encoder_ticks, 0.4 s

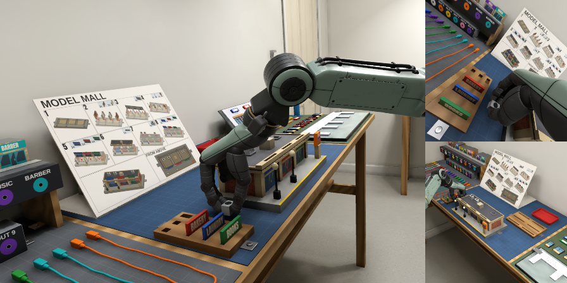R joints -17 12 89 -23 -71 39, 651 108 31, 2 -1 -100, 94 -35 2, 14, tips 20 38 149, 31 71 150, 8 71 150, -13 49 71. Torso joints 756. Base. Camera 523 670 281, 24 -95 -21, -97 -23 -10
1857,2186,3063,1783,1241,2489,14,20,38,149,31,71,150,8,71,150,-13,49,71,756,0,0,2048

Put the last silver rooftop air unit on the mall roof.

1900,2185,3213,1821,1119,2391,0,20,46,147,30,67,149,8,69,149,-13,50,70,756,0,0,2048
